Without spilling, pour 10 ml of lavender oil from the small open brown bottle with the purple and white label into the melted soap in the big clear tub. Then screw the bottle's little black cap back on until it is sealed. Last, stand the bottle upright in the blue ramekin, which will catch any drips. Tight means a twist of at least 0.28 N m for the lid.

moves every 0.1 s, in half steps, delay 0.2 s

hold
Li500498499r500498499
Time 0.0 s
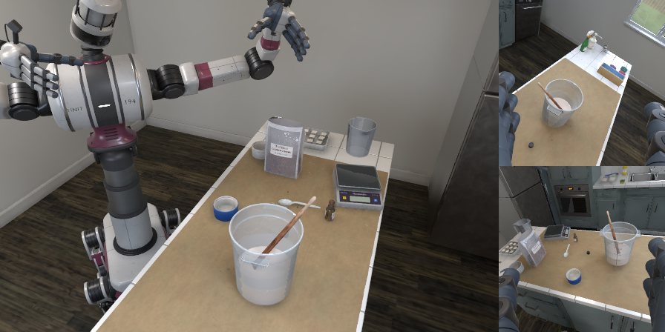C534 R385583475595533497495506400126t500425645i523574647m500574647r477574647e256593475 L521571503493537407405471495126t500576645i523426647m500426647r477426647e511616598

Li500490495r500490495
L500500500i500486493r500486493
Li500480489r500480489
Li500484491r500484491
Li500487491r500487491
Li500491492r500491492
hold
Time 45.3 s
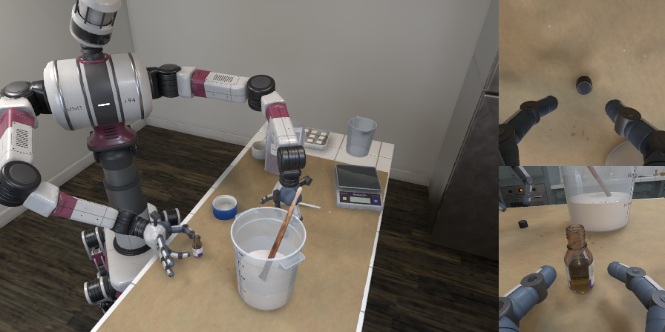C534 R457710449594514470469500405053t500464645i523602629m500534647r477602629e345651447 L532702470500600500553500415048t500534644i523397629m500468646r477398629e512625546

hold
hold
hold
hold
hold
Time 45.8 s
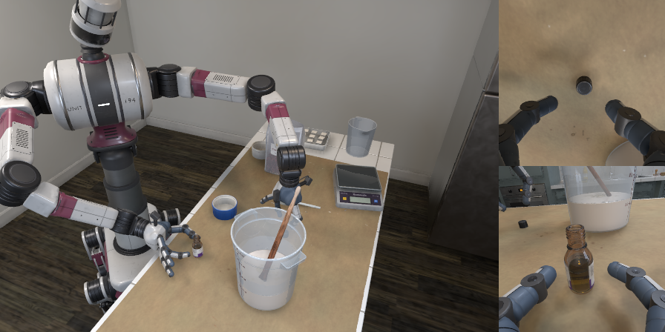C534 R457710449594514470469500405053t500464645i523602629m500534647r477602629e345651447 L532702470500600500553500415048t500534644i523397629m500468646r477398629e512625546

hold
hold
hold
hold
hold
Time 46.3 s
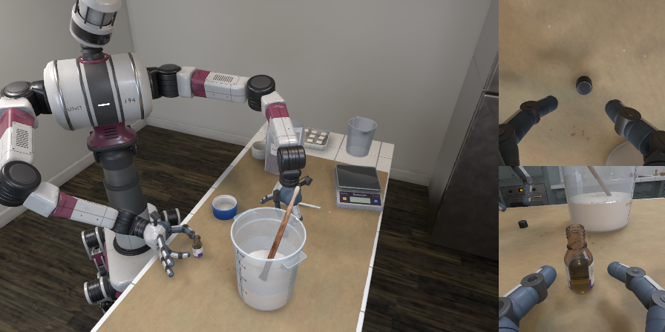C534 R457710449594514470469500405053t500464645i523602629m500534647r477602629e345651447 L532702470500600500553500415048t500534644i523397629m500468646r477398629e512625546

hold
hold
hold
Rt500501500m500499500 L500502500m500501500
R504502497t500502500m500497500 L499514497t500496500m500505500
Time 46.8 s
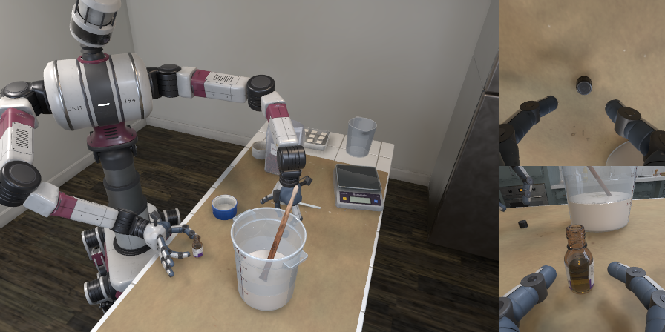C534 R457710449594514470469500405053t500464645i523602629m500534647r477602629e345651447 L532702470500600500553500415048t500534644i523397629m500468646r477398629e512625546

R508502498t500510498i500498502m500485497r500498502 L500530496
R511502497t500502500i500500501m500497500r500500501 L502540496m500505500
R510502499t500511498i500498502m500484496r500498502 L502542496t500496500m500504500
R508500498t500499501i500501499m500504501r500501499 L501536498t500499500m500502500
R509500496t500499501m500504501 L501532498t500494499i500502502m500510498r500503503
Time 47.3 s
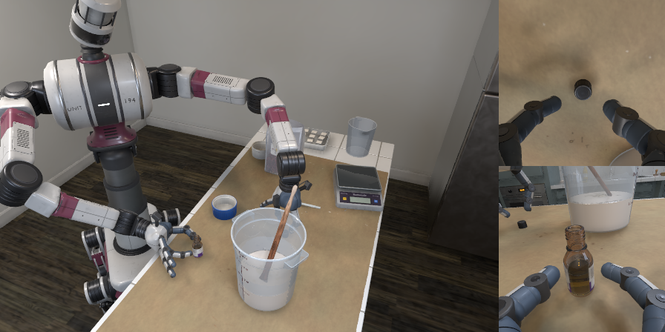C534 R458711449594514470469500405039t500469644i523602630m500526645r477602630e346651448 L532707470500600500553500416041t500531644i523397629m500472646r477398629e512628544

R509500496 L500526500t500499500i500501500m500502499r500500501
R508502498 L500520500t500493499i500502502m500511497r500503503
L500510500t500500501i500499499m500496501r500499499
Lt500500501i500497497
Li500497497m500494502r500497497
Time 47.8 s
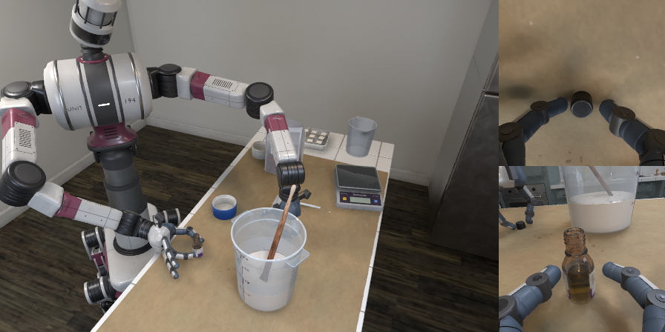C534 R461711448594514470469500405042t500469645i523603629m500529646r477603629e347651448 L532715469500600500553500415031t500527644i523400631m500479645r477398630e511631542

hold
Li500497497r500496497
hold
Lt500502501m500498501r500497497
Rt500502500m500499500 Lt500500501i500497498m500500501r500499499
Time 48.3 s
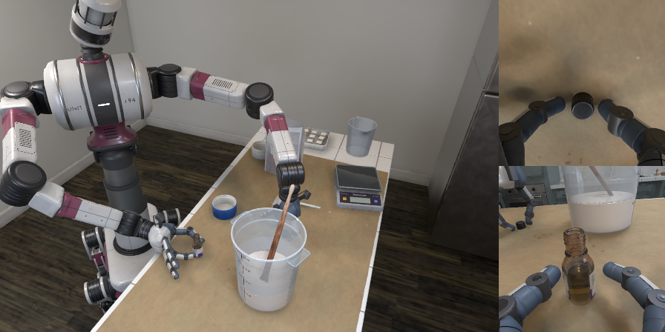C534 R461711448594514470469500405043t500469645i523603629m500530646r477603629e348651448 L532715470500600500553500416032t500526645i523400632m500476646r477400632e511631542

Rt500505500m500495500 Lt500496500m500504500
Lt500495500m500505500
Rt500505500 Lt500494500m500505500
Rt500505500m500496500 Lt500494500m500506500
Rt500505500m500496500 Lt500495500
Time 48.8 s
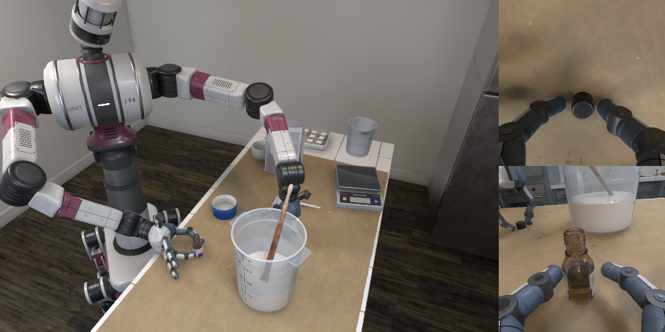C534 R461711448594514470469500405039t500471645i523603629m500527646r477603629e348651448 L532715470500600500553500416031t500525645i523398630m500476647r477397629e511631542

Rt500505500m500496500 Lt500494500m500502500
Rt500501500m500499500 Lt500494500m500501499
Rt500507498i500498502m500490497r500498502 Lt500494500
Rt500515494i500496504m500476490r500496504 Lt500498499m500505498
Rt500524490i500494505m500465483r500494505 Lt500490495i500503503m500520493r500504503
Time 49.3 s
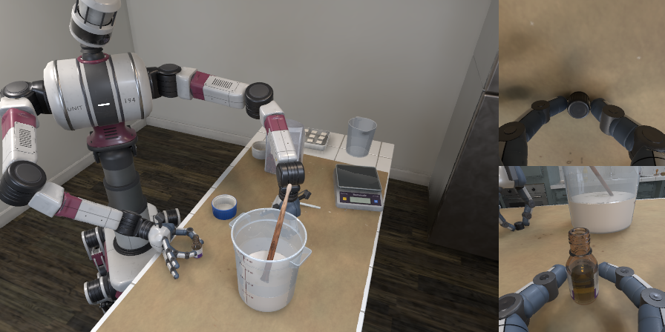C534 R461711448594514470469500405029t500476645i523603629m500523647r477603629e348651448 L532715470500600500553500415022t500518645i523398629m500478647r477397629e511631542

Ri500494505r500494505 Lt500482491i500506505m500532486r500506505
Rt500524490i500494505m500466484r500494505 Lt500477488m500537481r500506505
Ri500494505m500467484r500494505 Li500506505r500506505
Ri500493505r500493505 Li500506505r500506505
Li500507505m500535482r500507505
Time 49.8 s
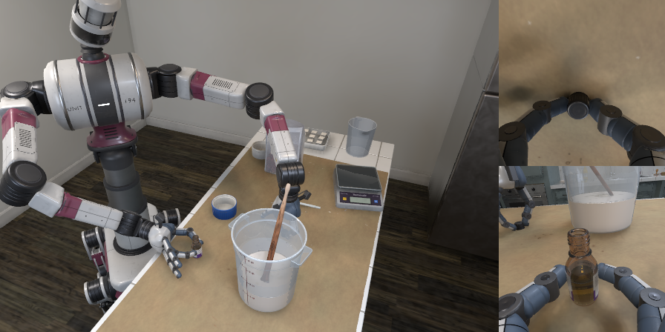C534 R461711448594514470469500405025t500478644i523597634m500521645r477597634e348651448 L532715469500600500553500415017t500515644i523401632m500480646r477401632e511631542

Lr500507504
Ri500495503r500495503 Li500505503r500507504
Ri500495503r500495503 Li500506504r500507504
Li500507504r500507504
Ri500496502r500496502 Lr500507504
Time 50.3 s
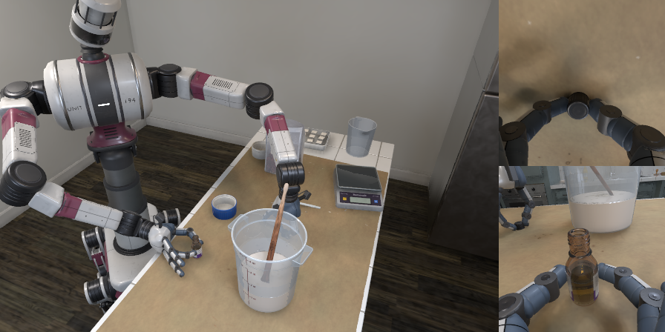C534 R461711448594514470469500405025t500478644i523589640m500521645r477589640e348651448 L532715469500600500553500415017t500514644i523410639m500480646r477412639e511631542

L499494502500498500500i500503501r500507503
L497474505500490500500i500502501
Ri500497501r500497501 L493450508500482500500i500503501
L487432511500476500500
R500500500i500497501r500497501 L480426512502472501500e510474528
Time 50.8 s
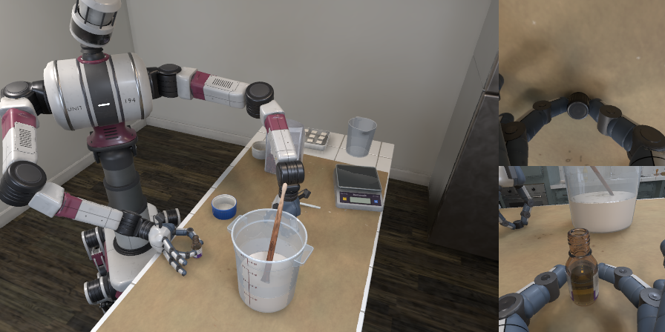C534 R461711448594514470469500405025t500478644i523583643m500521645r477583643e348651448 L532713470500600500556500417017t500514644i523417643m500480646r477421644e511630543

Ri500497501r500497501 L468436512502468501500i500503501
L456452510500464500500
L446466507500462500500
L440476506502462501500
L438480505501464503500
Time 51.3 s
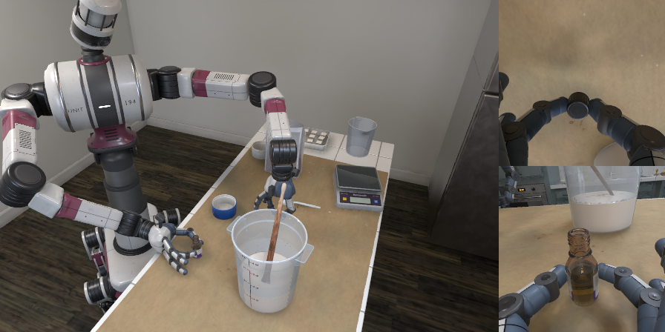C534 R461711448594514470469500405025t500478644i523578645m500521645r477578645e347652448 L525697473501600500576499435017t500514644i523422645m500480646r477422645e514623550

L440482506501464503500
L440480506500464500500
L438480505500464500500
L439482503501462503500
L440484497501462503500
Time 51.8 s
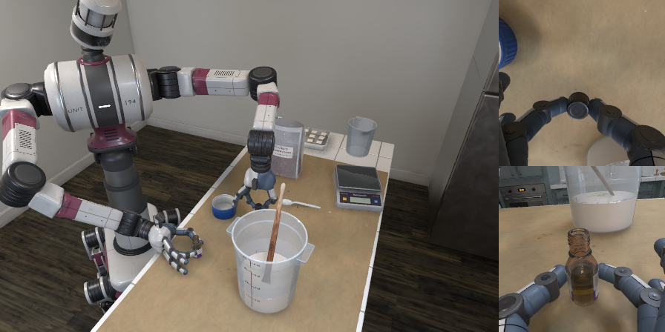C534 R461711448594514470469500405025t500478644i523578645m500521645r477578645e347652448 L511691474500600500592500461017t500514644i523422645m500480646r477422645e514620553

L442490484500464500500
L446496470500464500500e491498463
L448500462499462502500e487502452
L449502460501462503500e485502448
L448502458500464500500
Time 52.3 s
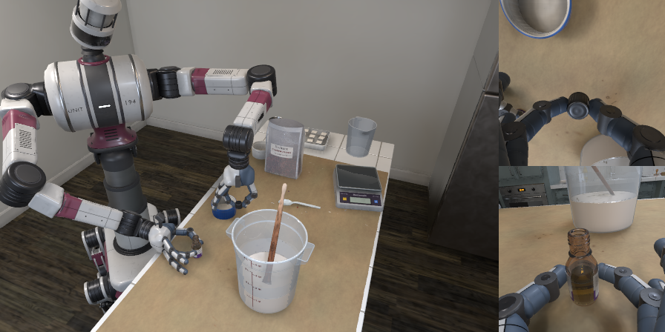C534 R461711448594514470469500405025t500478644i523578645m500521645r477578645e347652448 L493687472501600500600499497017t500514644i523422645m500480646r477422645e513618548

L448504458500464500500
L448502458500464500500
L448502458499464502500
L448502458499464502500
L450506459500464500500
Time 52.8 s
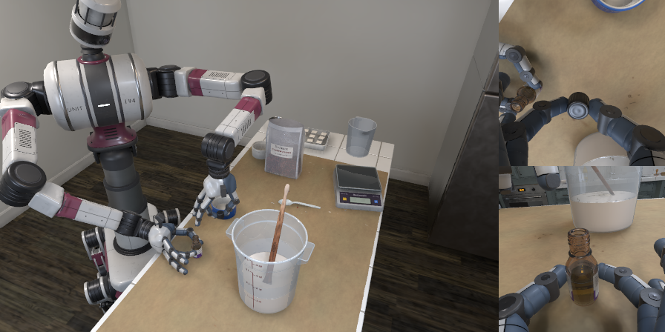C534 R461711448594514470469500405025t500478644i523578645m500521645r477578645e347651448 L480688461500600501595500531017t500514644i523422645m500480646r477422645e508617534

L451510460498464499500
L454514463498468499500
L462516470500474500500
L471516477500480500500
L485510490
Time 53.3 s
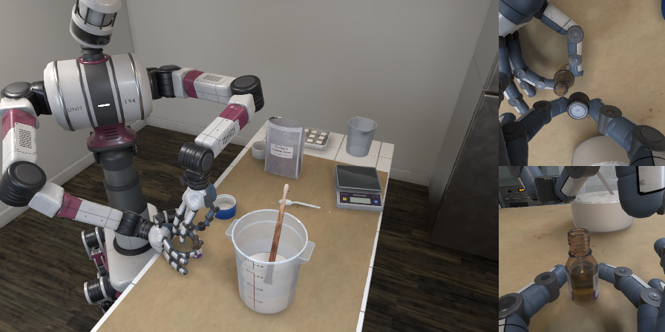C534 R461711448594514470469500405025t500478644i523578645m500521645r477578645e347651448 L466690450500600500580500560017t500514644i523422645m500480646r477422645e500617521

L495502497
L500498500499500502500
hold
hold
hold
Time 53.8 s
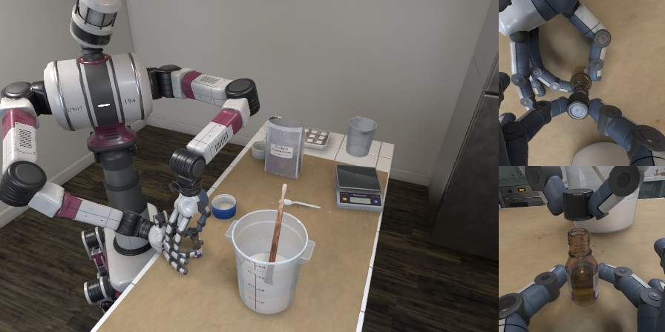C534 R461711448594514470469500405025t500478644i523578645m500521645r477578645e347651448 L462692447500600500574500567017t500514644i523422645m500480646r477422645e497618517

hold
hold
Li500505502r500506502
Li500506502
Li500515505r500515505
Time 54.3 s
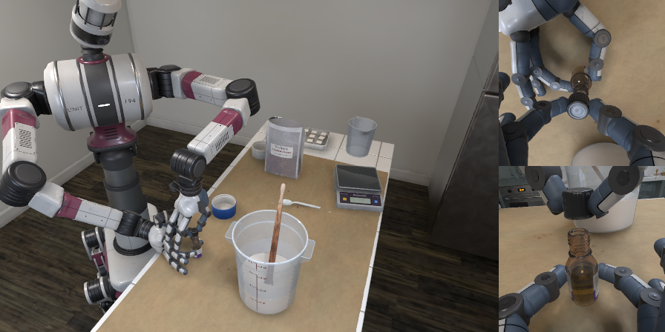C534 R461711448594514470469500405025t500478644i523578645m500521645r477578645e347651448 L462692447500600500574500567017t500514644i523422645m500480646r477422645e497618517

Li500515505r500515504
Li500515504r500515504
Li500515503r500515503
Li500515502r500515502
Li500515502r500515502
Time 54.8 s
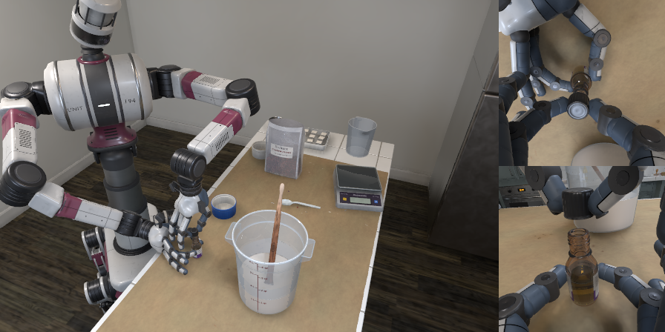C534 R461711448594514470469500405025t500478644i523578645m500521645r477578645e347651448 L462692447500600500574500567017t500514644i523438650m500480646r477439650e497618517

Li500515501r500515501
hold
hold
hold
hold
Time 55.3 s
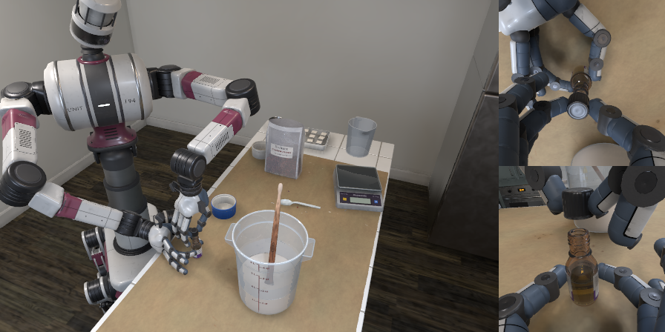C534 R461711448594514470469500405025t500478644i523578645m500521645r477578645e347651448 L462692447500600500574500567017t500514644i523459653m500480646r477459652e497618517

hold
hold
hold
hold
hold
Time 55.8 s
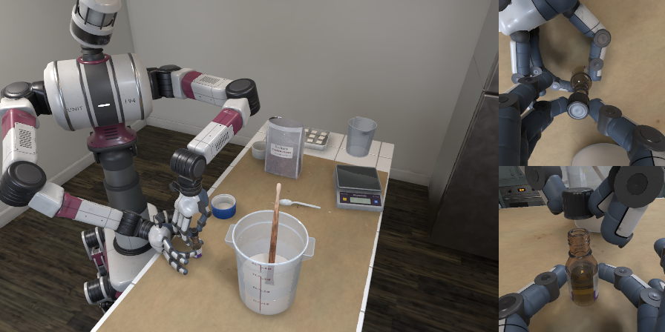C534 R461711448594514470469500405025t500478644i523578645m500521645r477578645e347651448 L462692447500600500574500567017t500514644i523461653m500480646r477461652e497618517

hold
hold
hold
hold
hold
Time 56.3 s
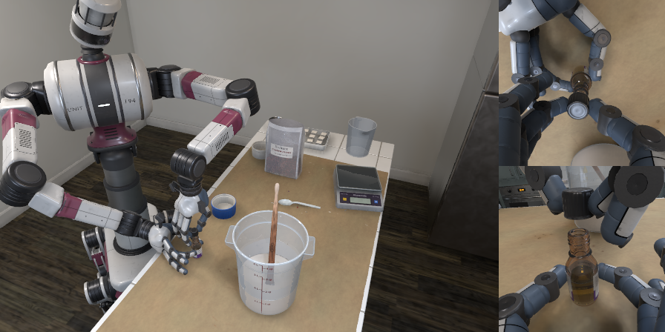C534 R461711448594514470469500405025t500478644i523578645m500521645r477578645e347651448 L462692447500600500574500567017t500514644i523461653m500480646r477461652e497618517

Rt500524489m500467485
hold
hold
hold
hold
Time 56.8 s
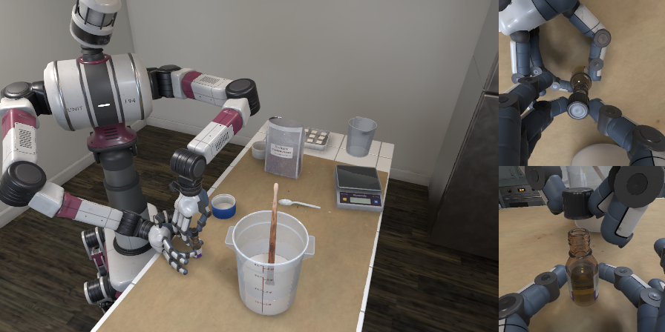C534 R461711448594514470469500405025t500478644i523578645m500521646r477578645e347651448 L462692447500600500574500567017t500514644i523461653m500480646r477461652e497618517

hold
hold
hold
hold
hold
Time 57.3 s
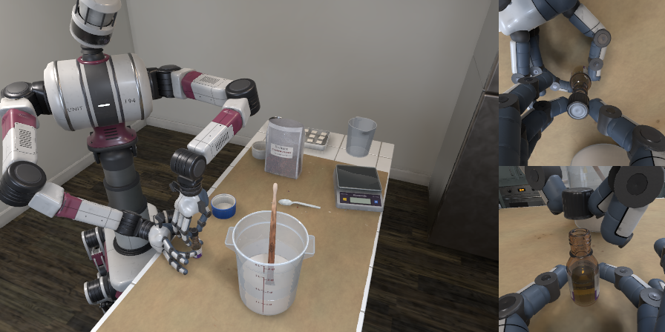C534 R461711448594514470469500405025t500479644i523578645m500521646r477578645e347651448 L462692447500600500574500567017t500514644i523461653m500480646r477461652e497618517

hold
hold
hold
hold
hold
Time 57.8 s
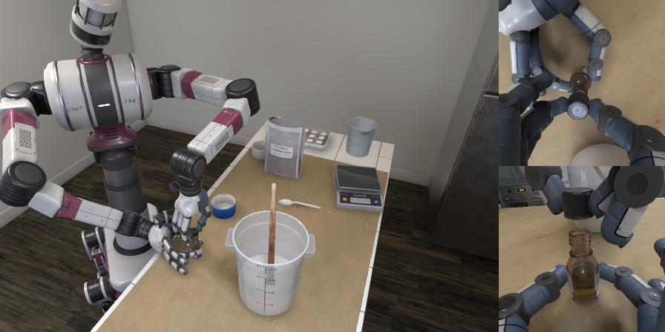C534 R461711448594514470469500405025t500479644i523578645m500521646r477578645e347651448 L462692447500600500574500567017t500514644i523461653m500480646r477461652e497618517

hold
hold
hold
hold
hold
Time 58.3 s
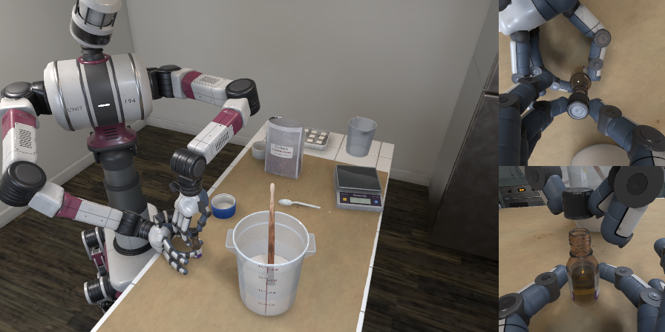C534 R461711448594514470469500405025t500479644i523578645m500521646r477578645e347651448 L462692447500600500574500567017t500514644i523461653m500480646r477461652e497618517

hold
hold
hold
hold
hold
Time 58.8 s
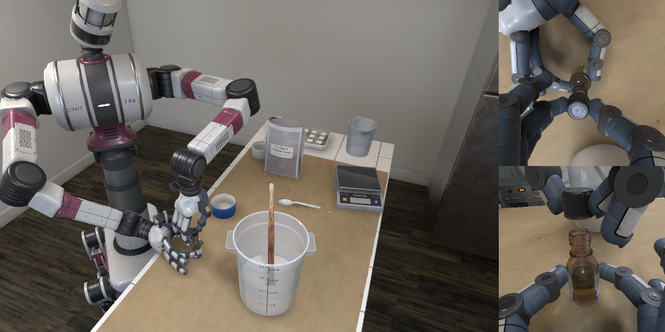C534 R461711448594514470469500405025t500479644i523578645m500521646r477578645e347651448 L462692447500600500574500567017t500514644i523461653m500480646r477461652e497618517

hold
hold
hold
hold
hold
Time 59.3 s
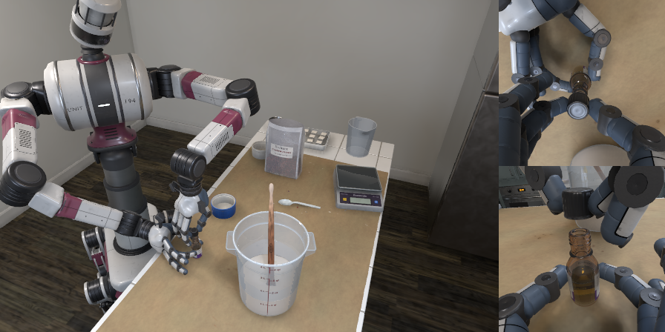C534 R461711448594514470469500405025t500479644i523578645m500521646r477578645e347651448 L462692447500600500574500567017t500514644i523461653m500480646r477461652e497618517

hold
hold
hold
hold
hold
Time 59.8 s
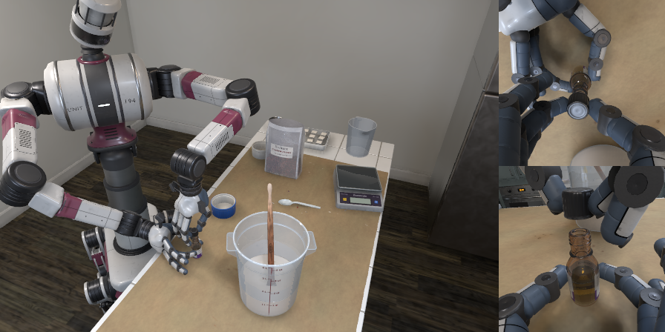C534 R461711448594514470469500405025t500479644i523578645m500521646r477578645e347651448 L462692447500600500574500567017t500514644i523461653m500480646r477461652e497618517

Rt500522491m500466484
hold
hold
Li500500498r500501498
Li500515499r500515499
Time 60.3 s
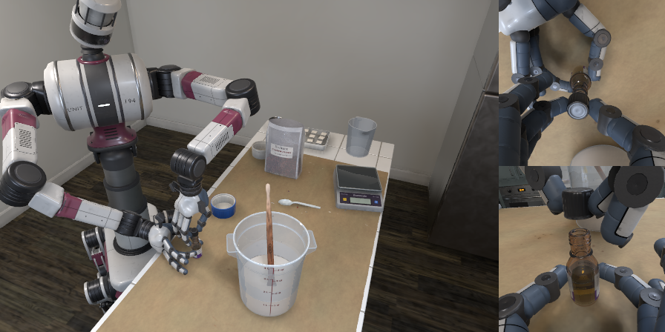C534 R461711448594514470469500405025t500479644i523578645m500521646r477578645e347651448 L462692447500600500574500567017t500514644i523461653m500480646r477461652e497618517

Li500515499r500515498
Li500515498r500515498
Li500514497r500514497
Li500512497r500513496
Li500510497r500510497
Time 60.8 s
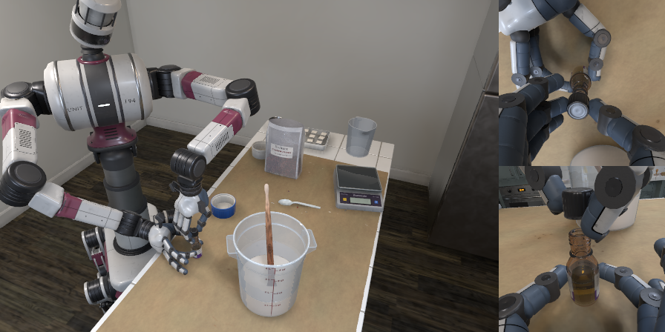C534 R461711448594514470469500405025t500479644i523578645m500521646r477578645e347651448 L462692447500600500574500567017t500514644i523475651m500480646r477475650e497618517

hold
hold
hold
hold
hold
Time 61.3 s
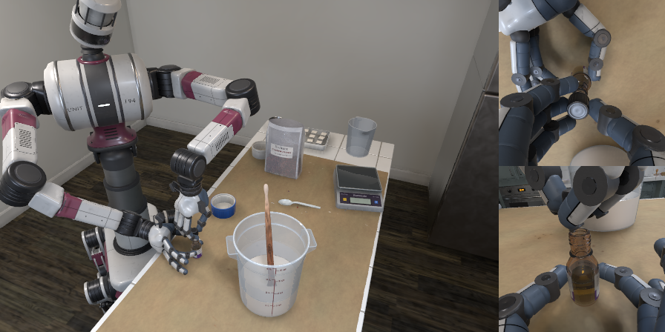C534 R461711448594514470469500405025t500479644i523578645m500521646r477578645e347651448 L462692447500600500574500567017t500514644i523487648m500480646r477488647e497618517

hold
hold
hold
L500504500
L500508500
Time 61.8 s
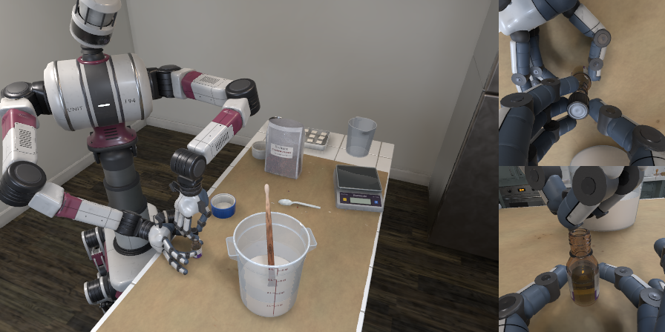C534 R461711448594514470469500405025t500479644i523578645m500521646r477578645e347651448 L462692447500600500574500567017t500514644i523488647m500480646r477488647e497618517

L500510500
L500512500
L500512500
L500512500
L500510500
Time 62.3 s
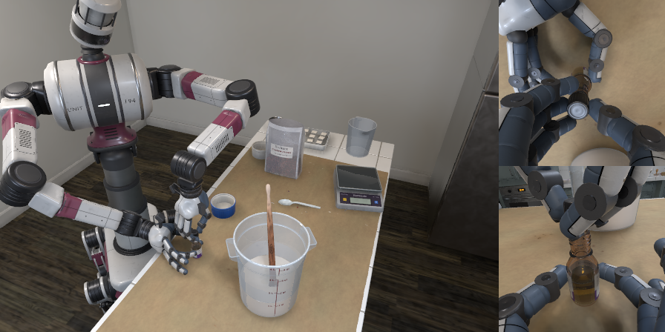C534 R461711448594514470469500405025t500479644i523578645m500521646r477578645e347651448 L462694447500600500574500567017t500514644i523488647m500480646r477488647e497619517

L500510500
L500510500
L500498500
L500498500
hold
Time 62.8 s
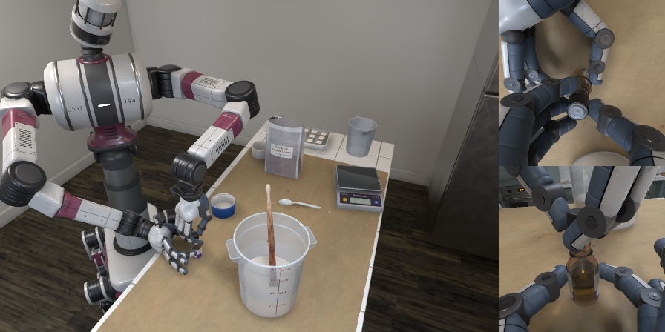C534 R461711448594514470469500405025t500479644i523578645m500521646r477578645e347651448 L462696447500600500574500567016t500514644i523488647m500480646r477488647e497620517

hold
hold
hold
hold
hold
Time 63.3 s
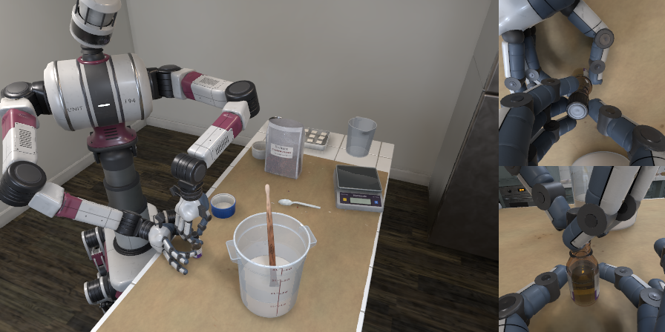C534 R461711448594514470469500405025t500479644i523578645m500521646r477578645e347651448 L462696447500600500574500567016t500514644i523488647m500480646r477488647e497619517

hold
hold
hold
hold
hold
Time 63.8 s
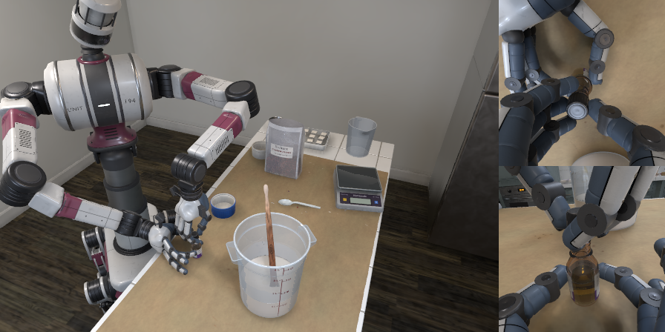C534 R461711448594514470469500405025t500479644i523578645m500521646r477578645e347651448 L462696447500600500574500567016t500514644i523488647m500480646r477488647e497619517

hold
hold
hold
hold
hold
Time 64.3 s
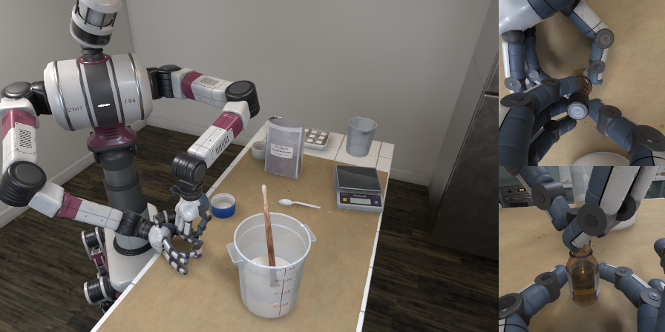C534 R461711448594514470469500405025t500479644i523578645m500521646r477578645e347651448 L462696447500600500574500567016t500514644i523488647m500480646r477488647e497619517

hold
hold
hold
hold
hold
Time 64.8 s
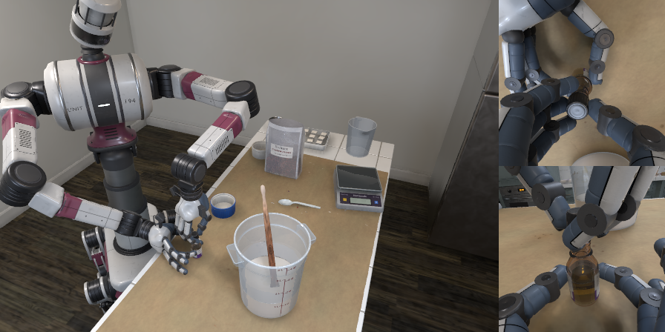C534 R461711448594514470469500405025t500479644i523578645m500521646r477578645e347651448 L462696447500600500574500567016t500514644i523488647m500480646r477488647e497619517

hold
Rm500465483
hold
hold
hold
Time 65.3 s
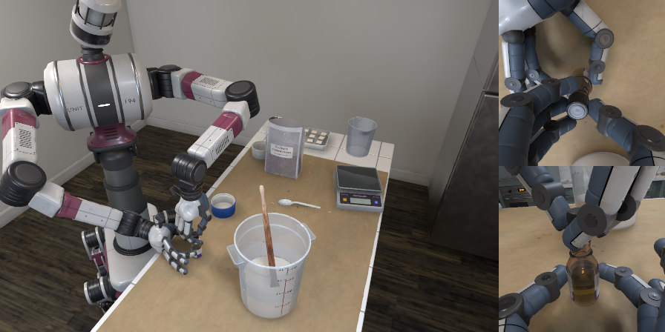C534 R461711448594514470469500405025t500479644i523578645m500521646r477578645e347651448 L462696447500600500574500567016t500514644i523488647m500480646r477488647e497619517

hold
hold
hold
hold
hold
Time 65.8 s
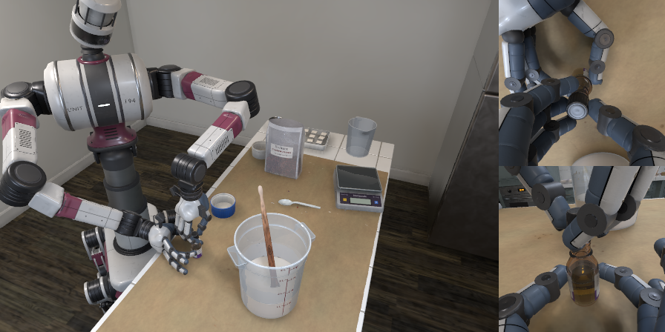C534 R461711448594514470469500405025t500479644i523578645m500521646r477578645e347651448 L462696447500600500574500567016t500514644i523488647m500480646r477488647e497619517

hold
L501500503498500499500
L503500504
L503502504
L500504500
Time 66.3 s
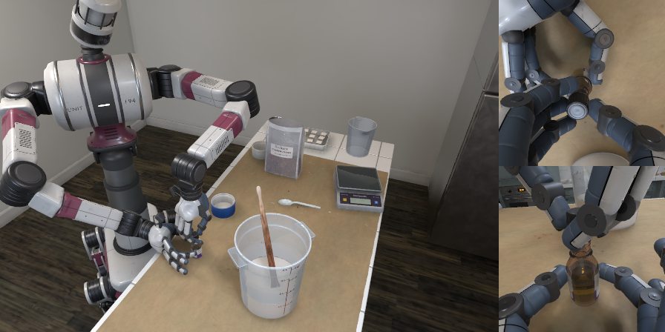C534 R461711448594514470469500405025t500479644i523578645m500521646r477578645e347651448 L462696447500600500574500567016t500514644i523488647m500480646r477488647e497619517

L500506500
L500506500
L500506500
L500508500
L500508500
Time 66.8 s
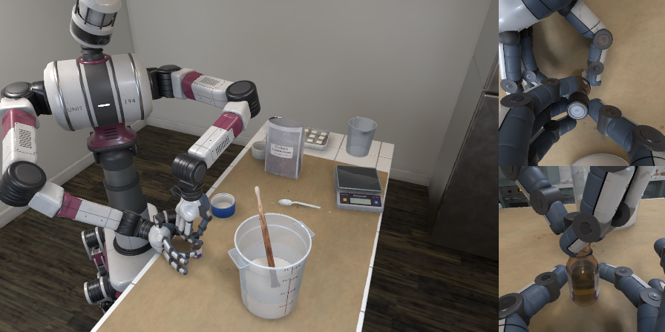C534 R461711448594514470469500405025t500479644i523578645m500521646r477578645e347651448 L463697448500600499574500567016t500514644i523488647m500480646r477488647e497620517

L500506500
L500504500
L500504500
L500504500
hold
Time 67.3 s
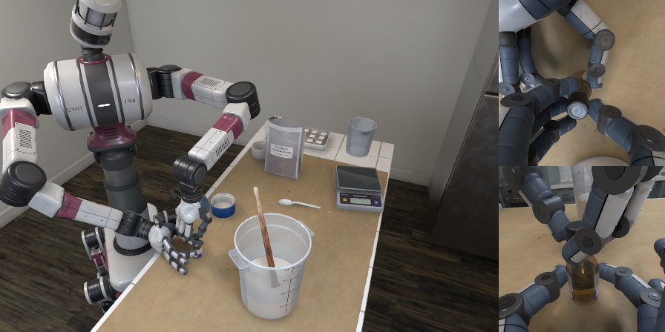C534 R461711448594514470469500405025t500479644i523578645m500521646r477578645e348651448 L463699448500600499574500567016t500514644i523488647m500480646r477488647e497620517

L502504501
L500500500
L500500500
hold
hold
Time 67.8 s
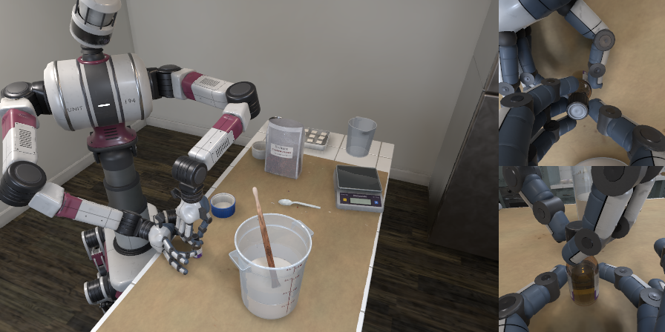C534 R461711448594514470469500405025t500479644i523578645m500521646r477578645e348652448 L463699448500600499574501567016t500514644i523488647m500480646r477488647e497621517

hold
hold
hold
hold
hold
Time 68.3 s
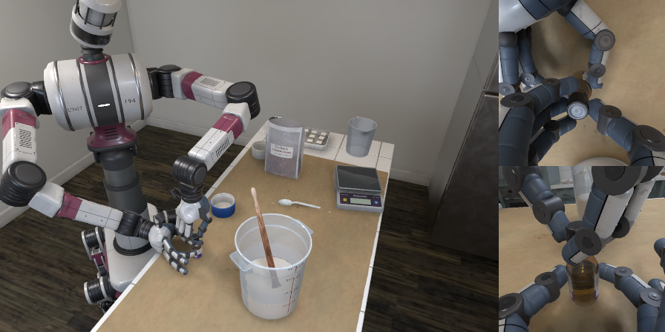C534 R461711448594514470469500405025t500479644i523578645m500521646r477578645e348651448 L463699448500600499574500567016t500514644i523488647m500480646r477488647e497620517

L500502500500502500500
L502502501501518498500
L503502499501540498500
L503504499500568500500
L503504499500590500500
